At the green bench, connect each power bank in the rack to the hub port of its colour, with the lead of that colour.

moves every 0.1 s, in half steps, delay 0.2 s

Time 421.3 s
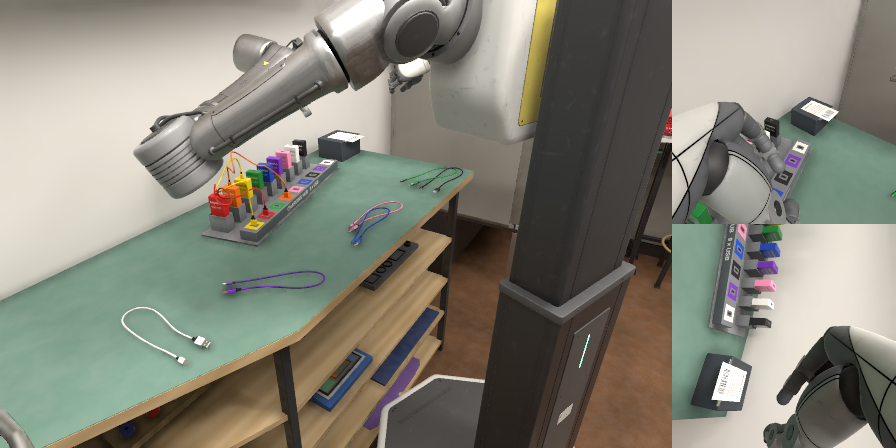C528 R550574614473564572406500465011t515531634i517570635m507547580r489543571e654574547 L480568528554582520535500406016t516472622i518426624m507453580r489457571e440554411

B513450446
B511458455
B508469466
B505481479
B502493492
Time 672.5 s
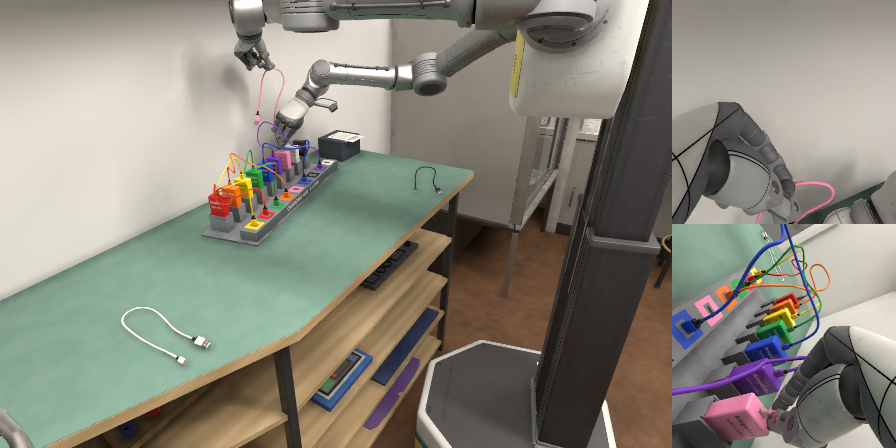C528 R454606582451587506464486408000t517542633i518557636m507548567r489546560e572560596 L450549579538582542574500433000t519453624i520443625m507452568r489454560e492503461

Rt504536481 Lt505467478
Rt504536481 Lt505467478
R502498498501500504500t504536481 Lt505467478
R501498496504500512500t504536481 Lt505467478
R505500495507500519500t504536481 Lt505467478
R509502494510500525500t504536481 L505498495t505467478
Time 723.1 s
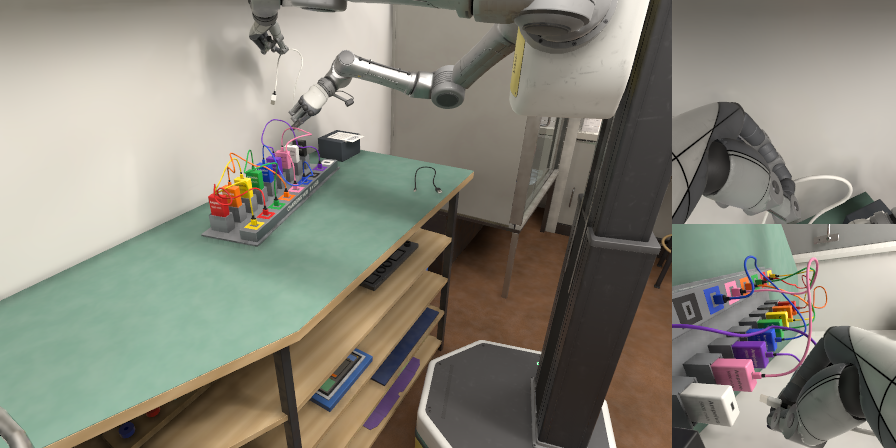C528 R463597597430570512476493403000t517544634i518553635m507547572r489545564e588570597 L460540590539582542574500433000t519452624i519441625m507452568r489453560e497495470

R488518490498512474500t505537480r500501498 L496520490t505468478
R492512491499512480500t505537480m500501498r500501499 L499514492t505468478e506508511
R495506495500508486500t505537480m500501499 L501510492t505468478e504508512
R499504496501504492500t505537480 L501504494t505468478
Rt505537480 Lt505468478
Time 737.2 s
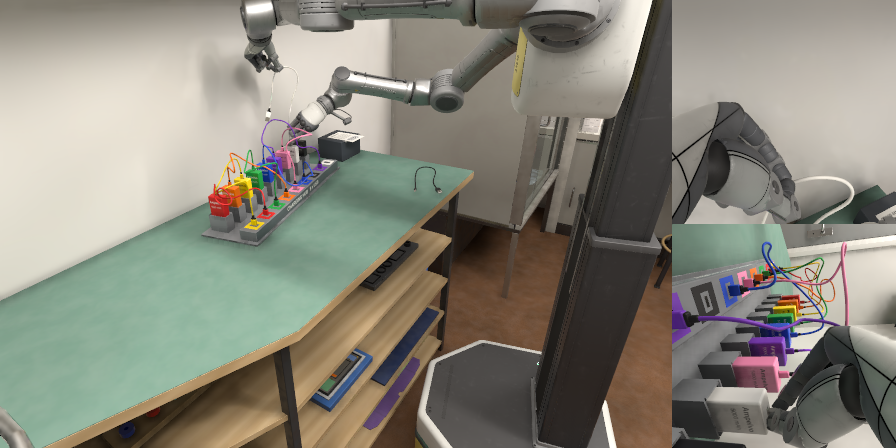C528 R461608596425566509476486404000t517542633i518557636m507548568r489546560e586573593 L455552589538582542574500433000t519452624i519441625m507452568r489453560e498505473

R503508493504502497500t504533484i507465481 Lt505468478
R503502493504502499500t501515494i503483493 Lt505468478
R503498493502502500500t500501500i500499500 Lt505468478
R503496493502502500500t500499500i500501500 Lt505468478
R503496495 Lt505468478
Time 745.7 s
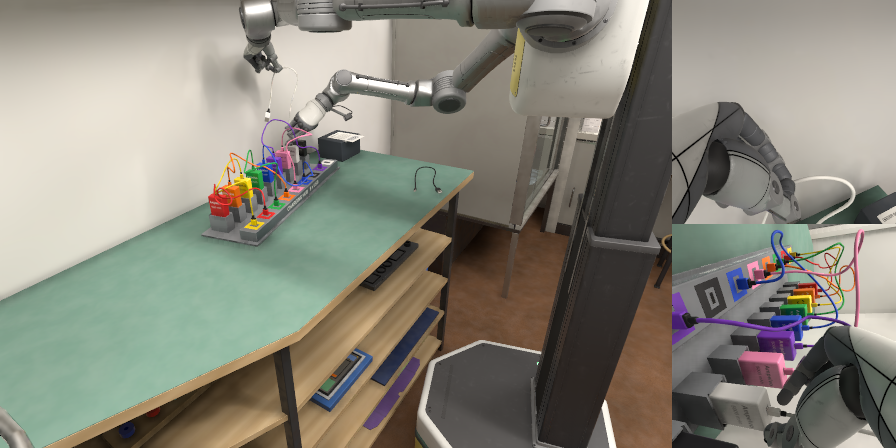C528 R461608596431568523468499405010t515532634i516570635m507547573r489545565e588573593 L455552589538582542574500433000t519452624i519441625m507452568r489453560e498505473

Lt505468478
Rm500500502 Lt505468478
Rm500500502 Lt505468478
Rm499500502 Lt505468478
Rm499500502 Lt505468478
Rm500500502 Lt505468478
L507496495t505468478
Rm500501502 L509496492t505468478
Lt505468478
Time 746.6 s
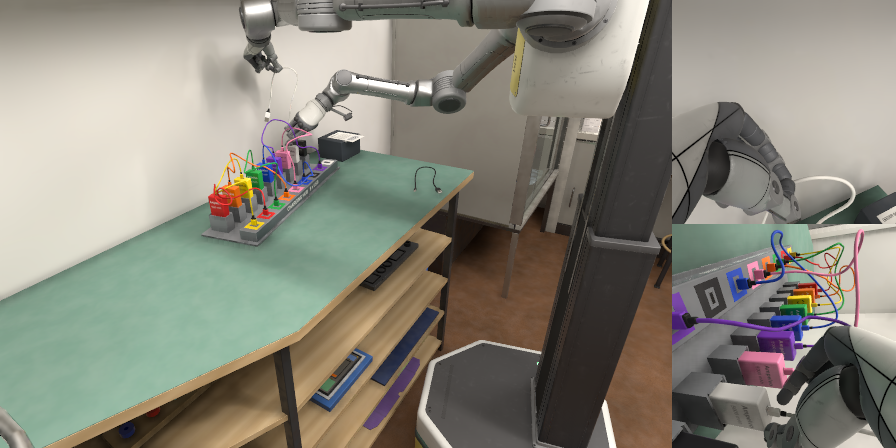C528 R461608596431568523468499405010t516532634i517570636m507546579r489544571e588573593 L455552589538582542574500433000t519452624i519441625m507452568r489453560e498505473

Lt505468478
Lt505468478
Lt505468478
Lt505468478
R507494495 Lt505468478
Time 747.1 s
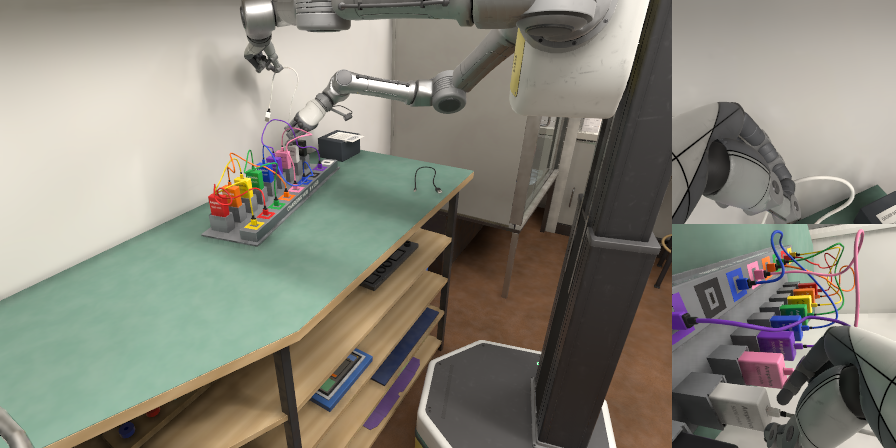C528 R461608596431568523468499405010t516532634i517570636m507547580r489544571e588573593 L455552589538582542574500433000t519452624i519441625m507452568r489453560e498504472

R515488491 L505496495t505468478
R525480490 L506492497t505468478
R534474486502502502500 L506490499t505468478
R545464480e537516502 L509486503t505468478
R555458477503502504500 L511482504t505468478e511492518
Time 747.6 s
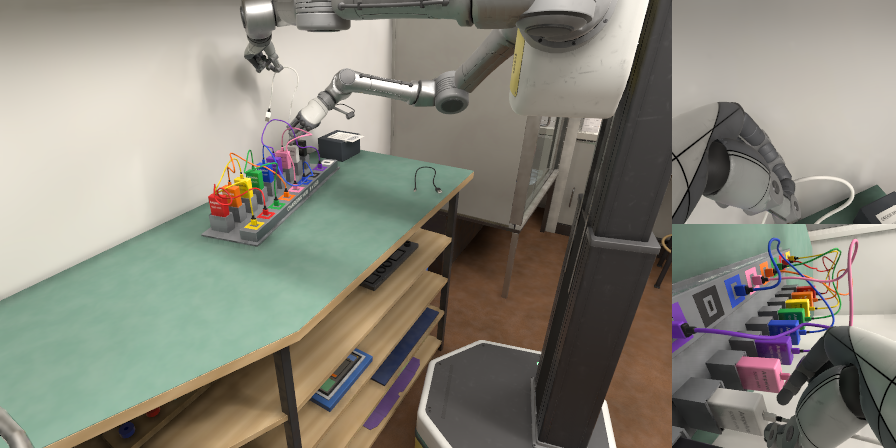C528 R463606595431568523468499405010t516532634i517570636m507547580r489544571e591574594 L455552589539582542574500433000t519452624i519441625m507452568r489453560e498504472

R560454472503506506500 L513478506t505468478
R566452467503508508500 L520478509t505468478
R565450463504508510500e555532487 L528482512t505468478
R562446459506508511500e547534480 L534482513t505468478
R559444454506510511500 L542488511t505468478e505484503
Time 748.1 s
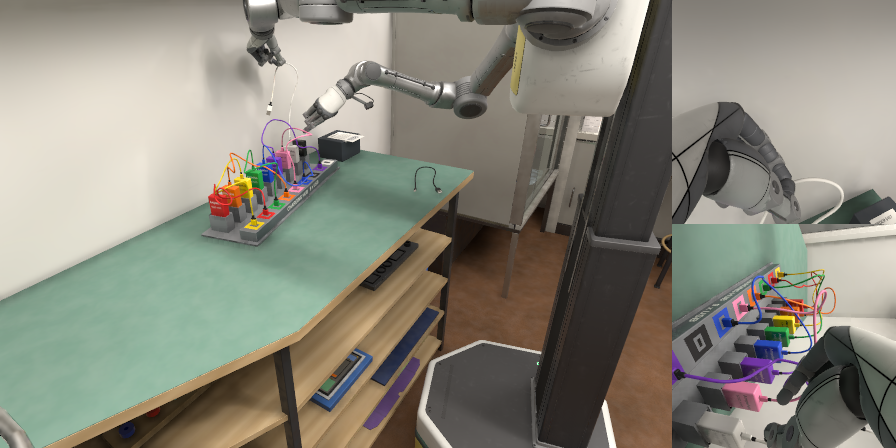C528 R477596589429565527464500407010t516532634i517570636m507547581r489544571e606579594 L457548592539582542574500433000t519452624i519441625m507452568r489453560e499501474

R555440450506510511500 L550492508t505468478
R547446454504510510500 L555500503t505468478
R538454459503508508500 L559508499t505468478
R525466469503506506500 L560514494t505468478
R515480481503504504500 L557516489t505468478
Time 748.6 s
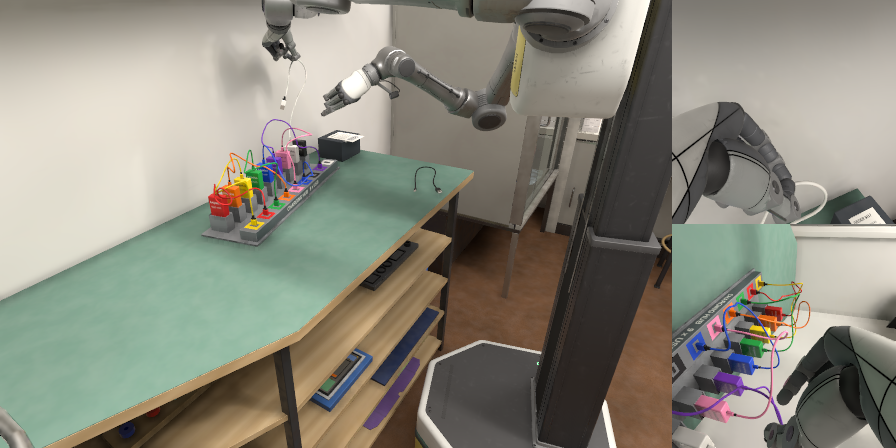C528 R493580578426557536456500410010t516532634i517570636m507547581r489544571e618588587 L468545596538582542574500433000t519452624i519441625m507452568r489453560e499496473

R506490489 L556520485t505468478
R503496493 L555522479t505468478
L551522477t505468478e489514482
L543518479t505468478e491514483
L538516482t505468478e492520487
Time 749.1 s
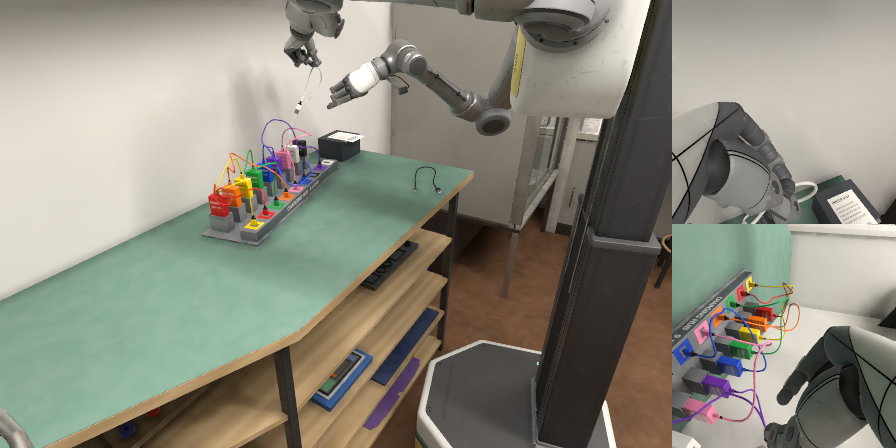C528 R498574573426553540452500412010t516532634i517570636m507547581r489544571e619590584 L484551593538582542574500433000t519452624i519441625m507452568r489453560e495495467

Re495502497 L532512485t505468478e494518491
R502498498 L522508488t505468478e497512494
L515508491t505468478e500506500
Lt505468478
Lt505468478
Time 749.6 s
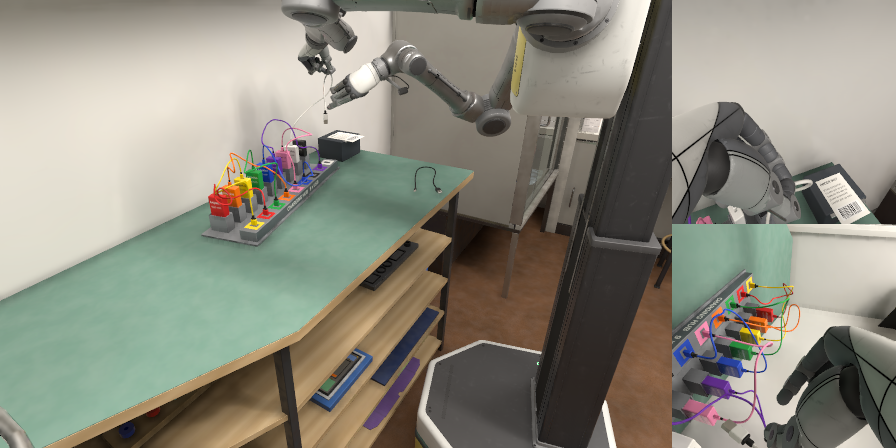C528 R498574573426553540452500412010t516532634i517570636m507547581r489544571e619590583 L493555590538582542574500433000t519452624i519441625m507452568r489453560e493499463

Lt505468478
Lt505468478
Lt505468478
Lt505468478
Lt505468478
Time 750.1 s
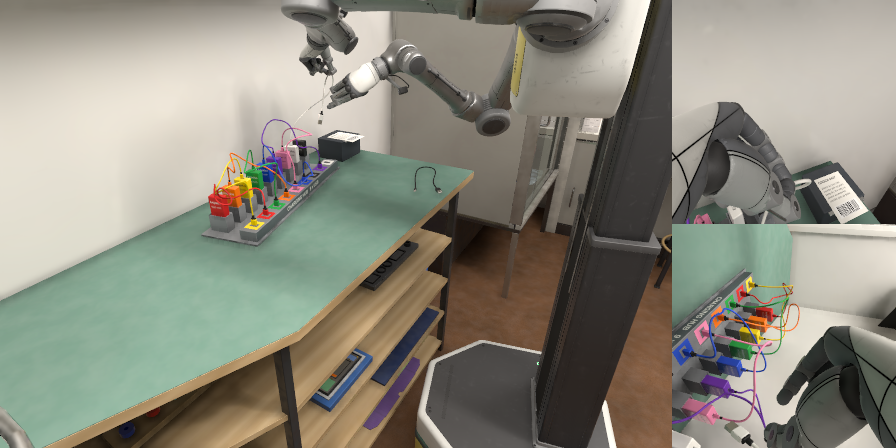C528 R498574573426553540452500412010t516532634i517570636m507547581r489544571e619590583 L494556589538582542574500433000t519452624i519441625m507452568r489453560e493499462

L500498498t505468478
Lt505468478
Lt505468478
Lt505468478
Lt505468478
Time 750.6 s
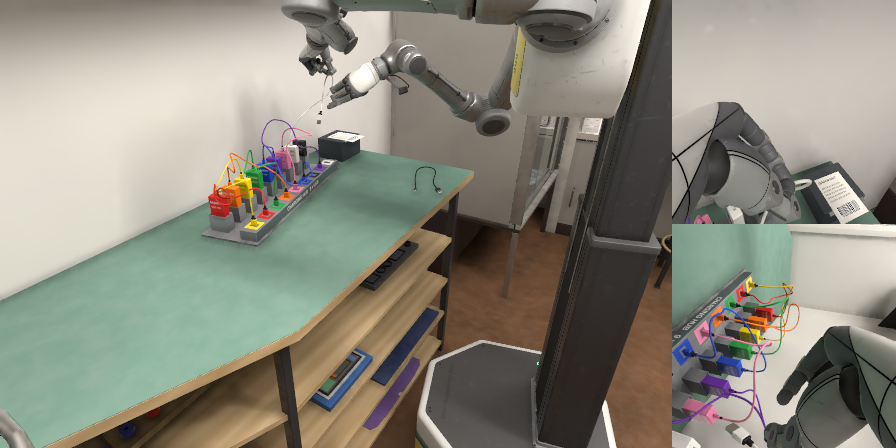C528 R498574573426553540452500412010t516532634i517570636m507547581r489544571e619590583 L494556590539582542574500433000t519452624i519441625m507452568r489453560e493499463

R502498498500498502500 Lt505468478
R502500500501496504500 Lt505468478
R501504504499490508500 Lt505468478
R502508510498482511500 Lt505468478
R502510512496478513500 Lt505468478
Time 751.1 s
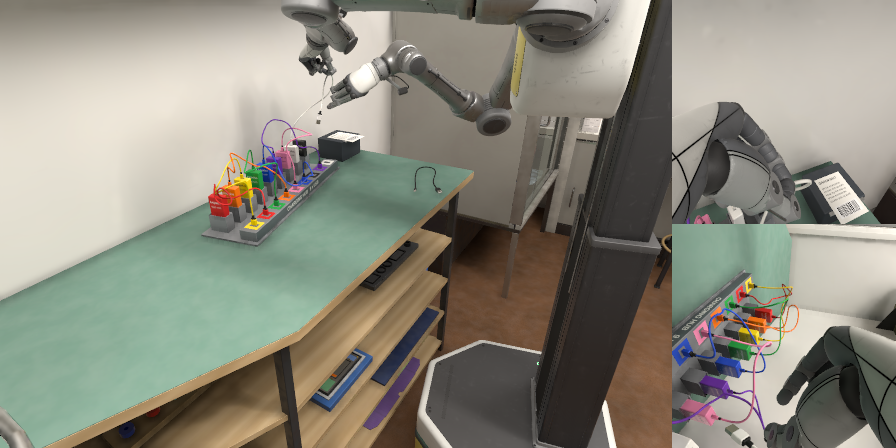C528 R498574573424552539454499411010t516532634i517570636m507547581r489544571e620590584 L494556590538582542574500433000t519452624i519441625m507452568r489453560e493499463

R500510512497478517500 Lt505468478
R500512514497478517500 Lt505468478
R502512514497476517500e525454555 Lt505468478
R500510514497476517500 Lt505468478
R500510514496476515500 Lt505468478
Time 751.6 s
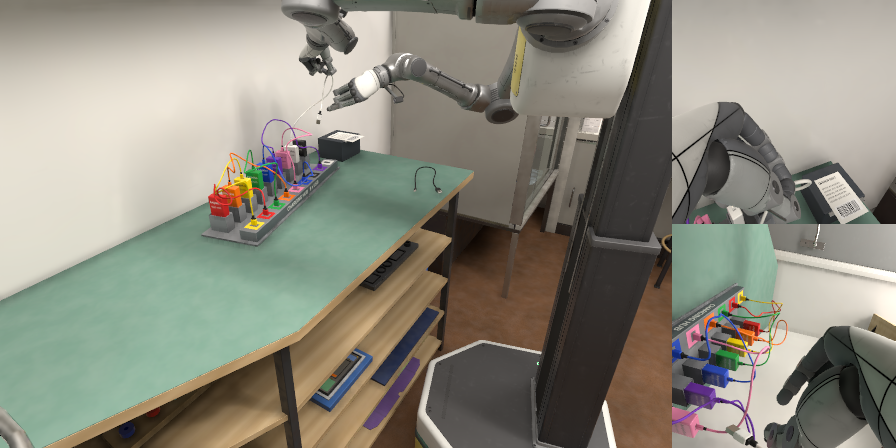C528 R497577576412542522472492404010t516532634i517570636m507547581r489544571e630582594 L494556590538582542574500433000t519452624i519441625m507452568r489453560e493499463

R500512514496476515500 Lt505468478
R498510514496478515500 Lt505468478
R498508512496476515500 Lt505468478
R498510512499476516500 Lt505468478
R498510512497476517500 Lt505468478
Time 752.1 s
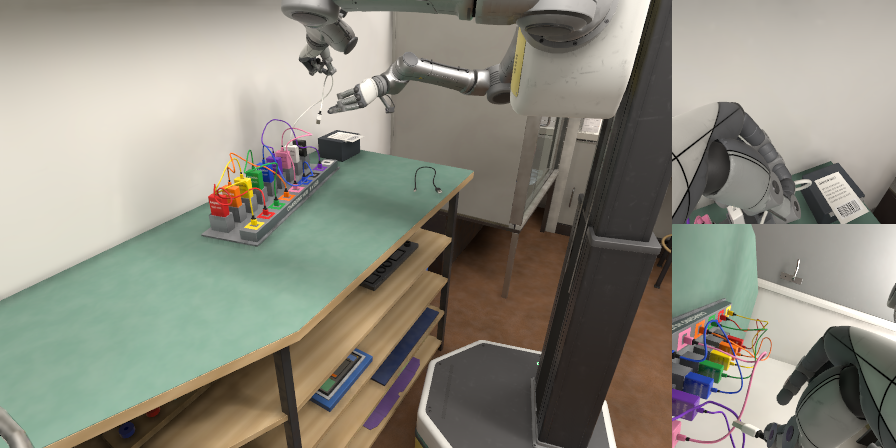C528 R496580580404529501494486401010t516532634i517570636m507547581r489544571e632572605 L494556590538582542574500433000t519452624i519441625m507452568r489453560e493499463

R498510512497476517500 Lt505468478
R496510511498478514500 Lt505468478
R491508508498482511500 Lt505468478
R486504500499488506500 Lt505468478
R481502495501494504500 Lt505468478
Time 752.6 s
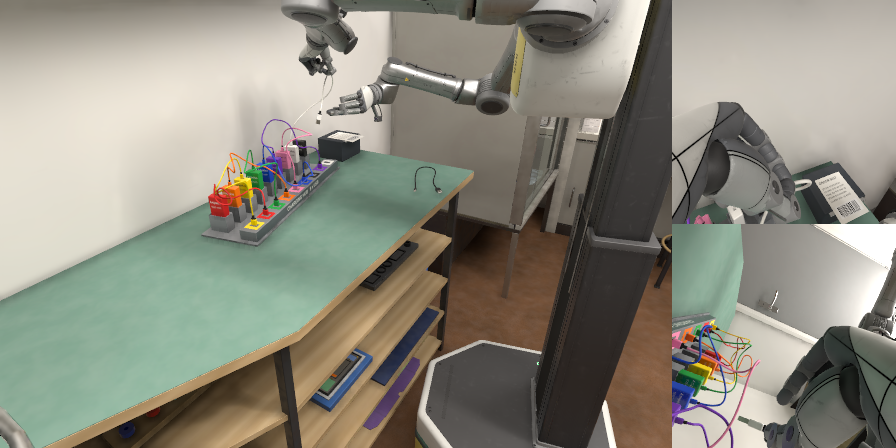C528 R495583584403513479519485403010t516532634i517570636m507547581r489544571e623578599 L494556590538582542574500433000t519452624i519441625m507452568r489453560e493499462

R478500491 L503498495t505468478
R478500489 Lt505468478
R482500491 Lt505468478
R487498494 Lt505468478
R493498495 Lt505468478
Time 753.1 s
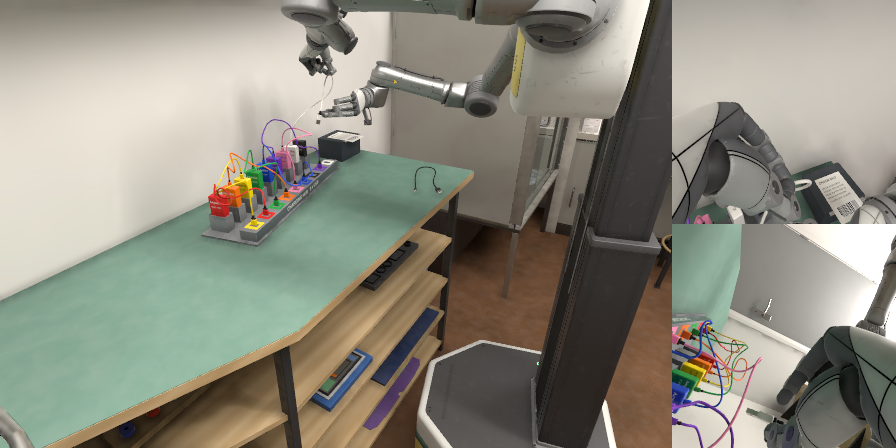C528 R490584583404509473525485404010t516532634i517570636m507547581r489544571e615579598 L494556590538582542574500433000t519452624i519441625m507452568r489453560e493499462

Lt505468478
Lt505468478
Lt505468478
Lt505468478
R502498500 Lt505468478
R500500500498500500500 Lt505468478
R498500500t500502501i500496500 Lt505468478
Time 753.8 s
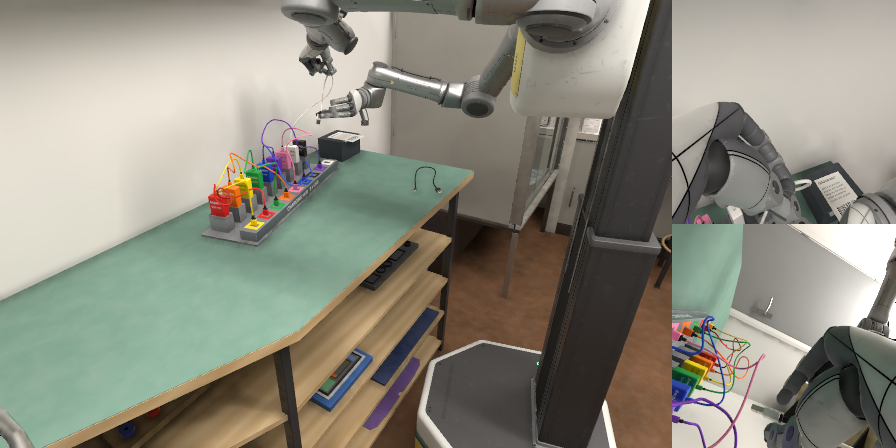C528 R488584583404510474525485404010t516532634i517570636m507547581r489544571e613579597 L494556590538582542574500433000t519452624i519441625m507452568r489453560e493499462

Rt500503501i500495500 Lt505468478
Rt501504500i501494500 Lt505468478
Rt501505500i501494500 Lt505468478
Rt501505500i501494500 Lt505468478
Rt501504500i501494500 Lt505468478
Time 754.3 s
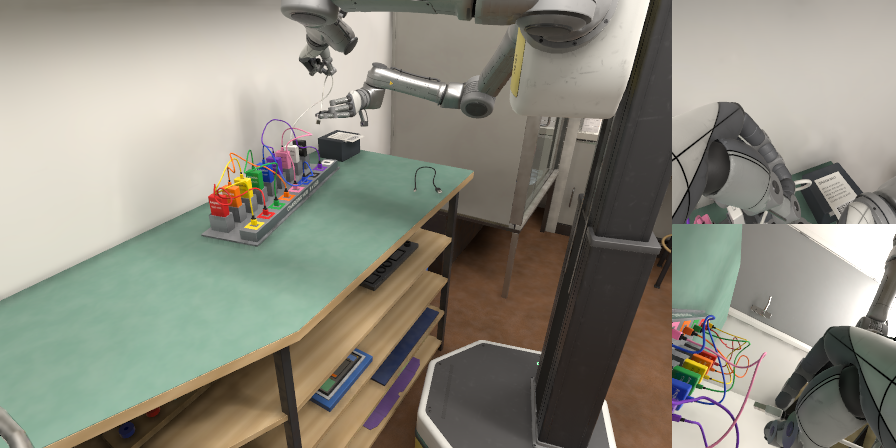C528 R487585583404509474525484405005t516535635i517565636m507547581r489544571e612579597 L494556590538582542574500433000t519452624i519441625m507452568r489453560e493499462

Rt501505500i501494500 Lt505468478
Rt501507498i501492497m500500499 Lt505468478
Rt502522491i503478489m500500497r500500498 Lt505468478
Rt504534483i506467480m500500496r500500497 Lt505468478
R504500497t505536481i506464478r500500497e497494505 L499500496t505468478
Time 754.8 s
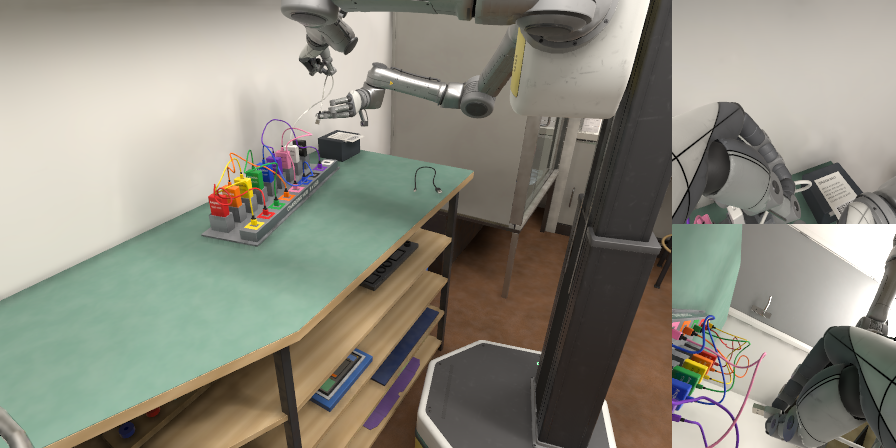C528 R488585583404509474525484404000t517539635i518559637m507547580r489544571e612579597 L494556590538582542574500433000t519452624i519441625m507452568r489453560e493499462

R504504499500502498500t505535481i504464478m500500497r500500497 L493502493t505468478
R505506503501506494500t504535481m500500497r500500497 L489508494t505468478
R509512505503508491500t504535482m500500497r500500497 L489514496t505468478
R511518508502512488500t504535482m500500497r500501497 L492520499t505468478
R514522512503514483500t504535482m500500497r500501497 L494526503t505468478
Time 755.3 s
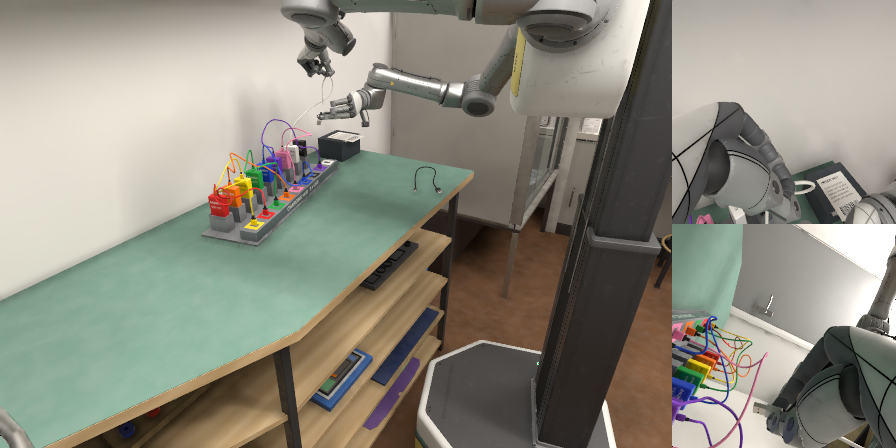C528 R488586584404511476522483404000t517541633i518558635m507548575r489544566e614578598 L492557589539582542574500433000t519452624i519441625m507452568r489453560e493500462

R514526514503516483500t504535482m500500497r500501497 L497530505t505468478
R514528514503516483500t504535482m500500497r500501497 L497534505t505468478
R514528514505516481500t504535482m500500497 L495534505t505468478
R514528514505518481500t504535482m500501497r500501499 L495534505t505468478
R514530514505518481500t504535482 L495534505t505468478
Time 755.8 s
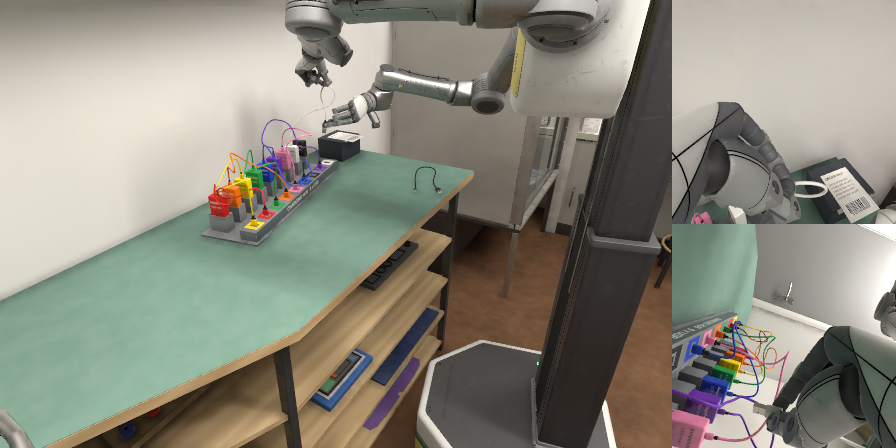C528 R491593588404526489507484402000t517541634i518558635m507548570r489545562e621577600 L490565591539582542574500433000t519452624i519441625m507452568r489453560e494506464

R514530512503518481500t504535482e515478520 L493534505t505468478e511524518
R512530510503518479500t504535482e512476522 L492538501t505468478e511524518
R509530507505518479500t504535482 L492540499t505468478e510528514
R507528503505516481500t504535482 L491540497t505468478e510530514
R504528501505516481500t504535482 L493540497t505468478e512530512
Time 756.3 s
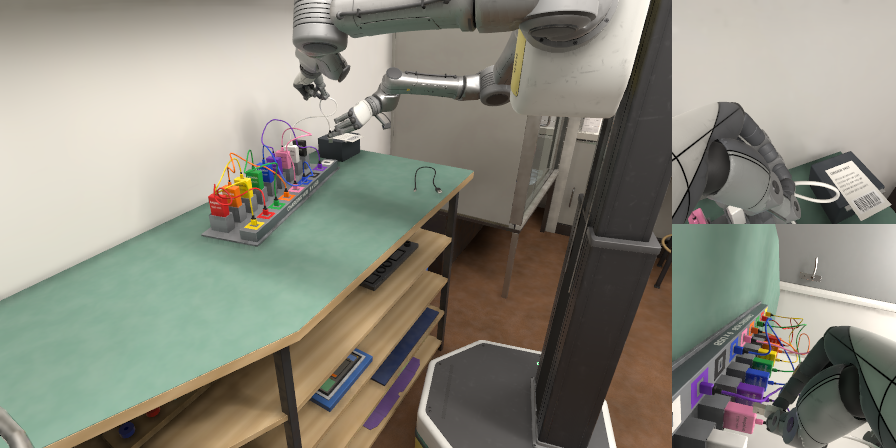C528 R495603593410544506488487402000t517541634i518558635m507549568r489546560e628572605 L488576593539582542574500432000t519452624i519441624m507452568r489453560e496513468

R504530501505518481500t504535482 L494536499t505468478e513528516
R502528502503518483500t504535482 L498534500t505468478e514526514
R500526502503516483500t504535482 L501532504t505468478e516522522
R494522503504512485500t504535482 L495526505t505468478e518516521
R488518504502510488500t504535482 L489522506t505468478e519508527
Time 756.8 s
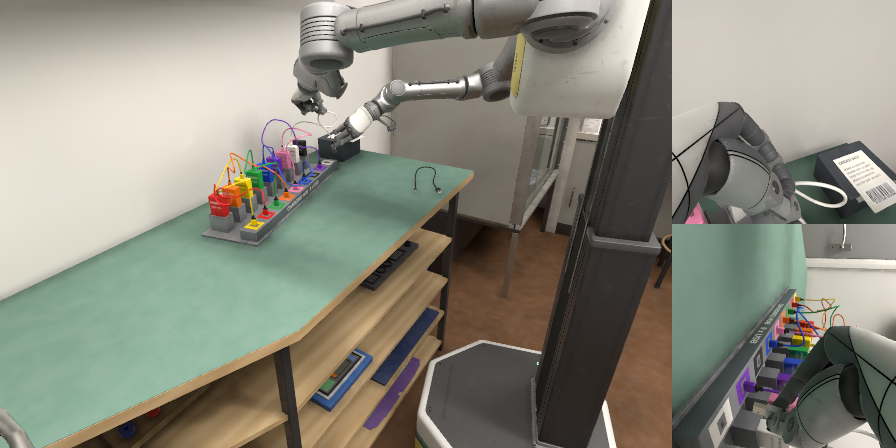C528 R496613595422559521470495405000t517541634i518558635m507549568r489546560e628570607 L485587594539582542574500432000t519452624i519441624m507452568r489453560e498520470

R483514505500508490500t504535482 L483516507t505468478e521498529
R481510507501506492500t504535482 L481510505t505468478e520494533
R481504507t504535482 L483504505t505468478e520488533
R485500505500500498500t504535482 L487500504t505468478e521490527
R490498502500500498500t504535482 L492498501t505468478e517494519
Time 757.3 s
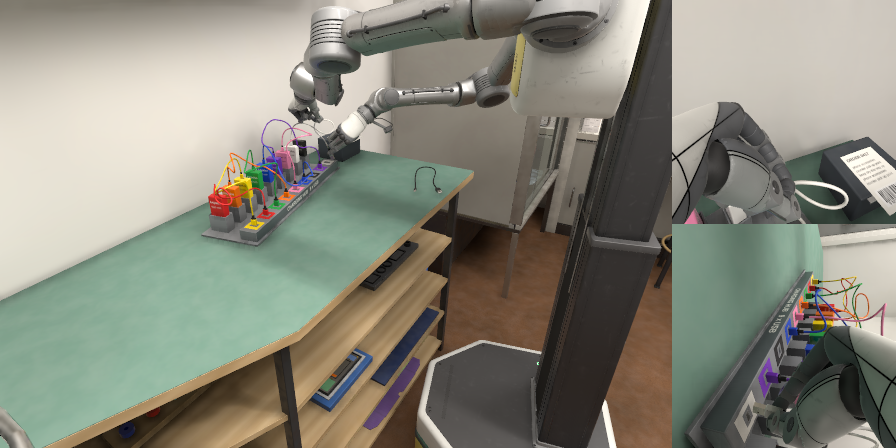C528 R492619598431567528462500407000t517541634i518558635m507549568r489546560e622573604 L481593596539582542574500432000t519452624i519441624m507452568r489453560e503522477

Rt504535482 L498496498t505468478e512496514
R500498498t504535482 Lt505468478e508500509
R502498498500500500500t504535482 L505498493t505468478
Rt504535482 Lt505468478
Rt504535482 Lt505468478
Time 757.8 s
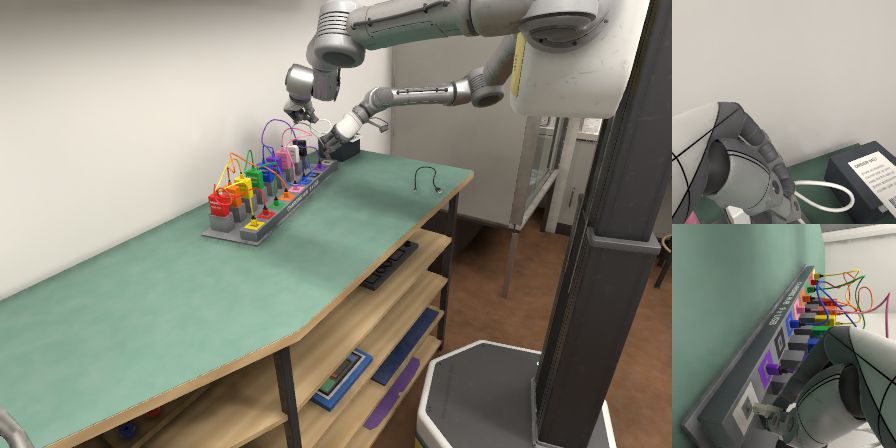C528 R490619599432568528462500408000t517541634i518558635m507549568r489546560e618573604 L478593598539582542574500432000t519452624i519441624m507452568r489453560e505520481

Rt504535482 Lt505468478
Rt504535482 Lt505468478
Rt504535482 L507496491t505468478
Rt504535482 L509496490t505468478
Rt504535482 Lt505468478
Rt504535482 Lt505468478
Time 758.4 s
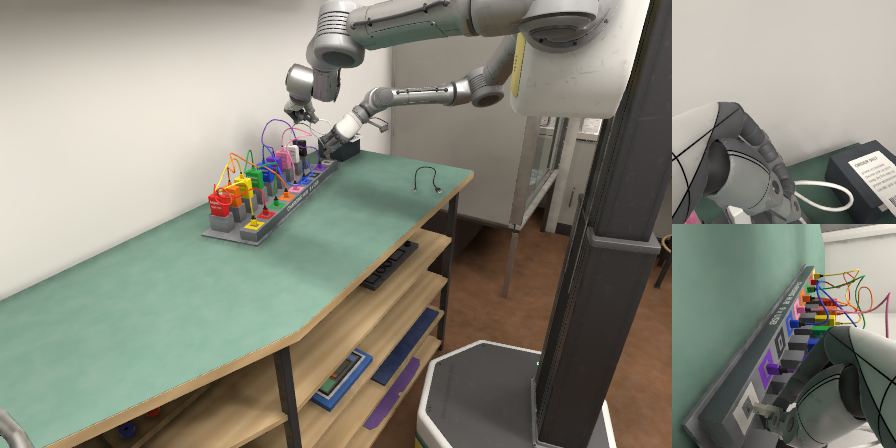C528 R490619599432568528462500408000t517541634i518558635m507549568r489546560e618573604 L478593598538582542574500433000t519452624i519441624m507452568r489453560e505520481

Rt504535482 Lt505468478
Rt504535482 Lt505468478
R502504498493502505500t504535482 L507504493t505468478
R503510495485504509500t504535482 L507510491t505468478
R501508496489502508500t504535482 L503508493t505468478
R496504499t504535482 L499502496t505468478
R494502501t504535482 L499500496t505468478
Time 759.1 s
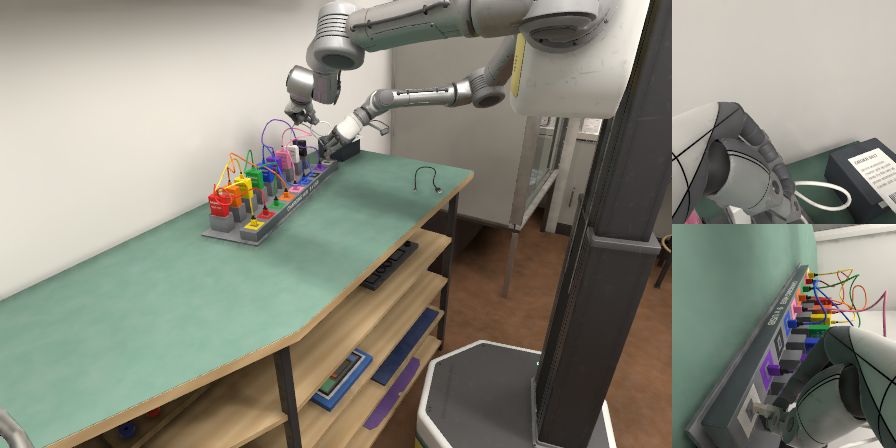C528 R490620599431568526461496408000t517541634i518558635m507549568r489546560e620574603 L479595597539582542574500433000t519452624i519441624m507452568r489453560e505521480

R494500499t504535482 L497500496t505468478
R494498499t504535482 L497498496t505468478
R494498499t504535482 L499498496t505468478
R496498499501500504500t504535482 L501498496t505468478
R502500498504500512500t504535482 Lt505468478
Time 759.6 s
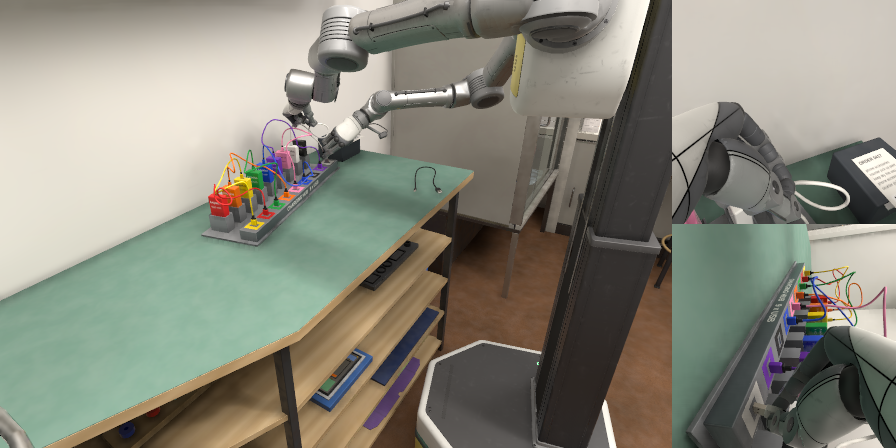C528 R488622600429566524461492408000t517541634i518558635m507549568r489546560e618574603 L477596598539582542574500433000t519452624i519441624m507452568r489453560e507522482

R505502495507498519500t504535482 L505496493t505468478e505496505
R509504492510496525500t504535482 L511498490t505468478e500492502
R509506494510496525500t504535482 L513500492t505468478e499500496
R509508494508494521500t504535482 L511502490t505468478e497510494
R507510495507496515500t504535482 L511504490t505468478e497518492
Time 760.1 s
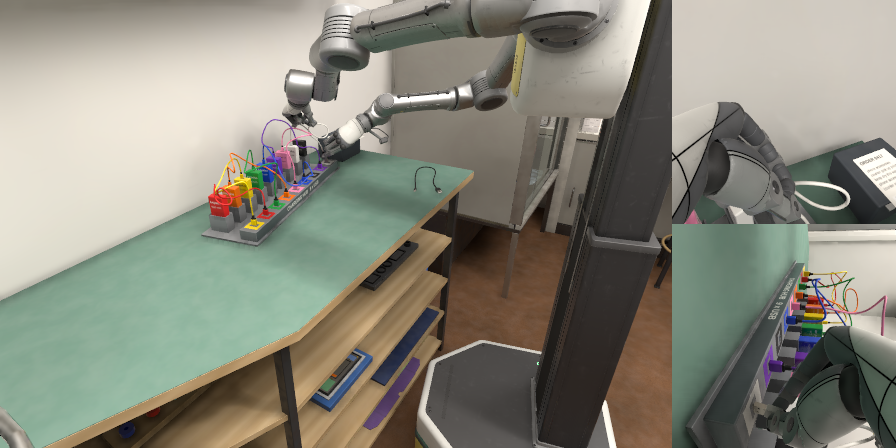C528 R488622599421556526463491407000t517541634i518558635m507549568r489546560e621576601 L477596598539582542574500432000t519452624i519441624m507452568r489453560e507521483

R505510495504500510500t504535482 L509504492t505468478
R503508495503502506500t504535482 Lt505468478
Rt504535482 L505500495t505468478
Rt504535482 Lt505468478
Rt504535482 Lt505468478
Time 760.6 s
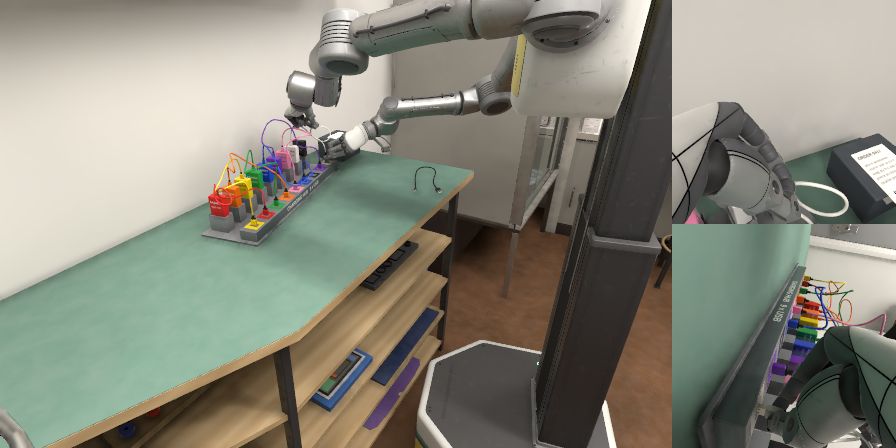C528 R490623599414543527466492406000t517541634i518558635m507549568r489546560e625578599 L478598597538582542574500433000t519452624i519441624m507452568r489453560e506523481

Rt504535482 Lt505468478
Rt504535482 Lt505468478
Rt504535482 Lt505468478
Rt504535482 L503498495t505468478
Rt504535482 Lt505468478
Rt504535482 L503496495t505468478
Rt504535482 Lt505468478
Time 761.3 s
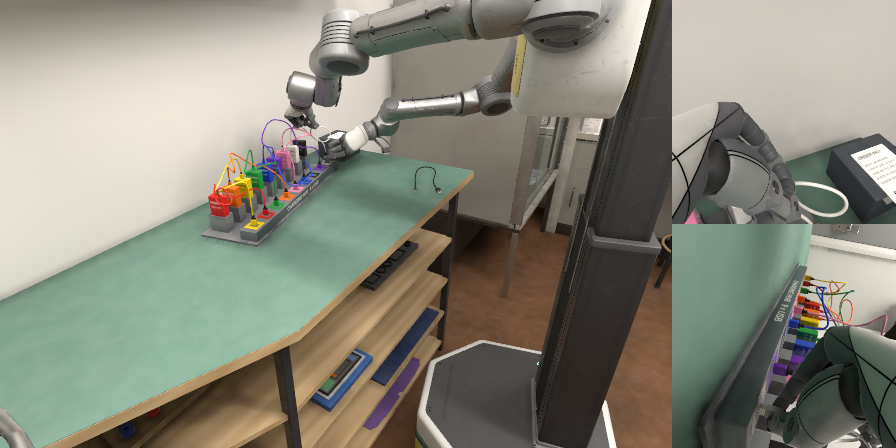C528 R490623599414543528466492406000t517541634i518558635m507549568r489546560e625579599 L478598597539582542574500433000t519452624i519441624m507452568r489453560e507524481

Rt504535482 Lt505468478
Rt504535482 Lt505468478
R500506498498498498500t504535482 L503500495t505468478
R500508498497496496500t504535482 Lt505468478
R500510498497496496500t504535482 L503502495t505468478
R500512498498496498500t504535482 L503502495t505468478
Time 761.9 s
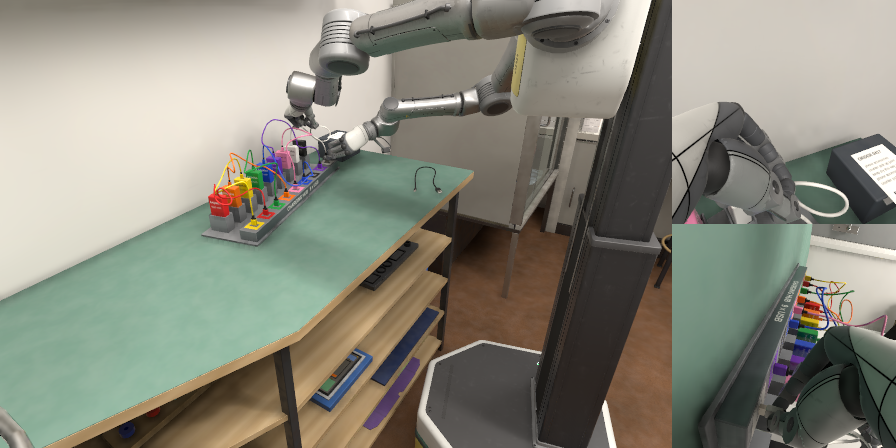C528 R490623599414543527466492406000t517541634i518558635m507549568r489546560e624579599 L478598597538582542574500433000t519452624i519441624m507452568r489453560e507524482

R500516498498498498500t504535482 L503502495t505468478
R500518498497498496500t504535482 L501502496t505468478
R500520498497498496500t505536482 L502502498t505468478
R498522498t505536482 L502502498t505468478
R498524498495498497500t505536482 L502504498t505468478
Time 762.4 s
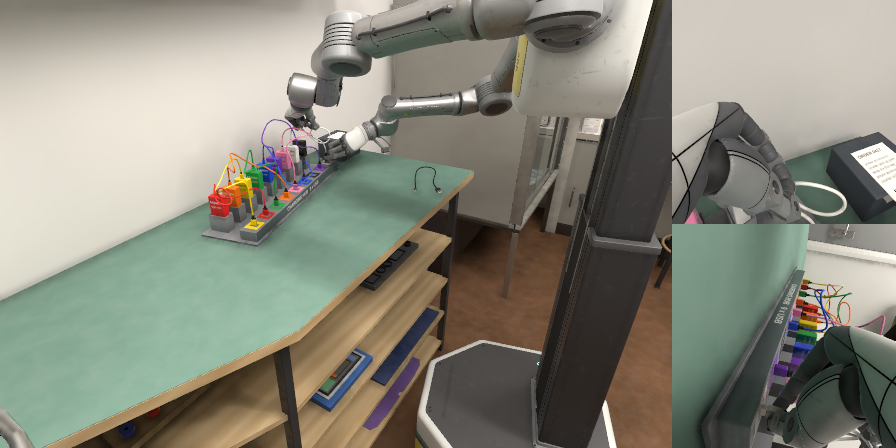C528 R490624599414544525468490406000t517541633i518558635m507549568r489546560e623579598 L478599597538582542574500433000t519452624i519441624m507452568r489453560e507525482

R498524498t505536482 L500504498t505468478
R498524498t505536482 Lt505468478
Rt505536482 Lt505468478
Rt505536482 Lt505468478
Rt505536482 Lt505468478
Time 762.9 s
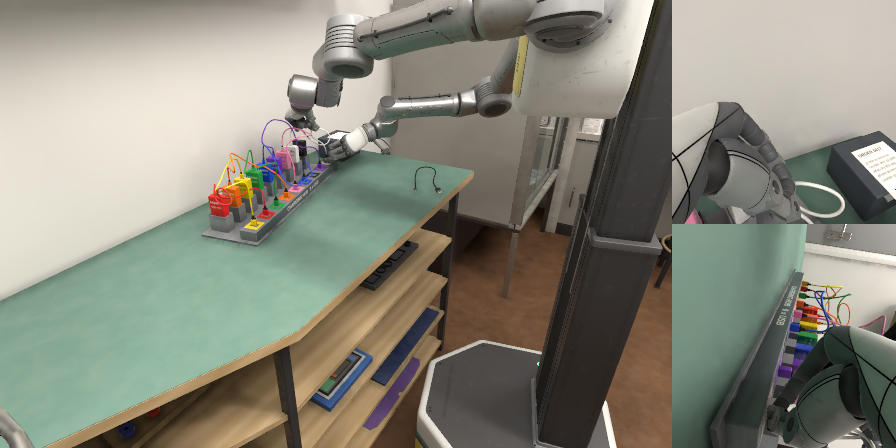C528 R490625599414545523469488406000t517541634i518558635m507549568r489546560e622579598 L478600597538582542574500433000t519452624i519441625m507452568r489453560e508526482

Rt505536482 Lt505468478
Rt505536482 Lt505468478
R498514498500500498500t505536482 Lt505468478
R498508498502502498500t505536482e494496503 Lt505468478
R497504496502502500500t502521492i504479491e497494507 Lt505468478
R497500496502500500500t500502499i500498499e496498503 Lt505468478
R497498496502500500500t500499500i500501500 Lt505468478
Lt505468478
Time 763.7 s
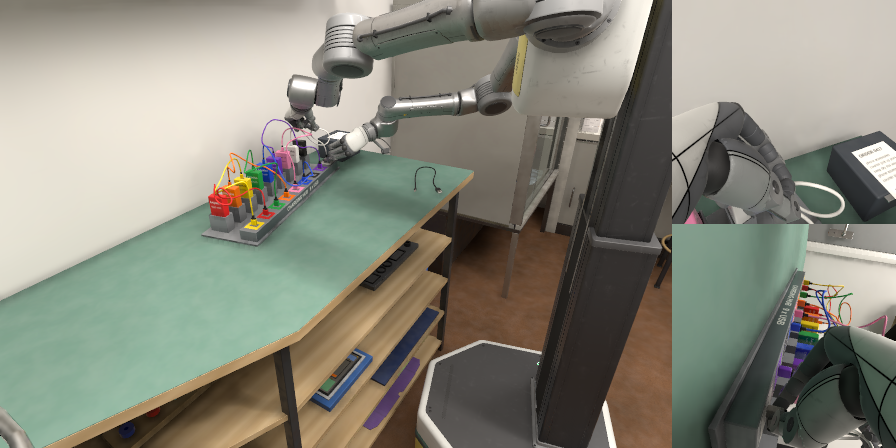C528 R490625599414545524468489406000t517541634i518558635m507549568r489546560e623578599 L478600597538582542574500433000t519452624i519441625m507452568r489453560e508526482

Ri500501500 Lt505468478
Rt500500499 Lt505468478
Rt499497499i499504499 Lt505468478
Rt499493500i499509500m500499505r500498505 Lt505468478
Rt499492500m500499504r500497507 Lt505468478
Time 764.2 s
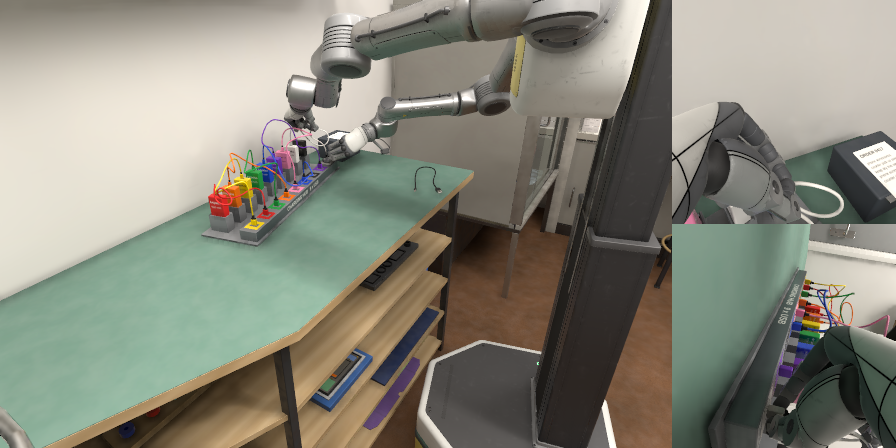C528 R489625599414545524468490406000t517538634i518560635m507549568r489546560e623578599 L478600598539582542574500433000t519452624i519441625m507452568r489453560e508525482

Rt499496501m500499508r500498507 Lt505468478
Rm500500505r500499505 Lt505468478
Rm500501504r500500504 Lt505468478
Rt500501500m500500502 Lt505468478
Rm500500502 Lt505468478
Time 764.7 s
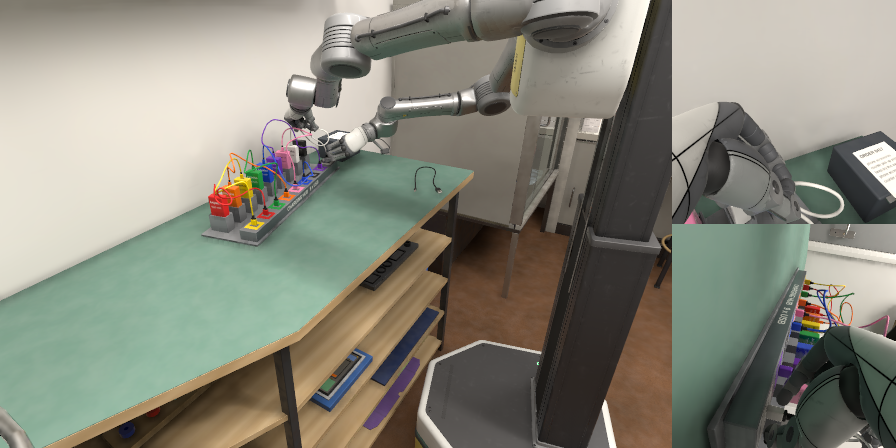C528 R489625599414545524468490406011t515531634i517569635m507547575r489543569e623578599 L478600598539582542574500433000t519452624i519441625m507452568r489453560e508525482

Rm500500502 Lt505468478
Rm500500502 Lt505468478
Rm500500502 Lt505468478
Lt505468478
Lt505468478
L507496493t505468478
Lt505468478
Lt505468478
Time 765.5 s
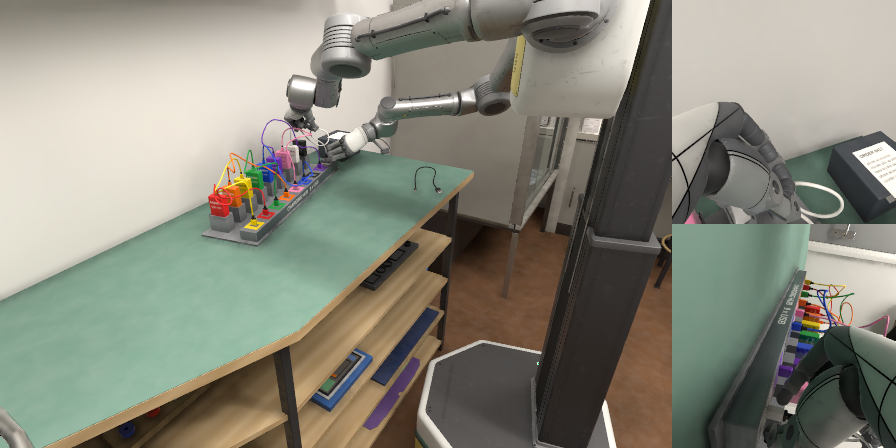C528 R489625599414545524468490406011t515531634i517569635m507547580r489543571e623578599 L478600598539582542574500433000t519452624i519441625m507452568r489453560e508525482

Lt505468478
Lt505468478
Lt505468478
R507492495 L502496488t505468478
R517486493 L497494480t505468478
R531476491 Lt502480487i504521485m500500502r500501502
R543466489 L504494489t501488493i502514492m500503505r500501505
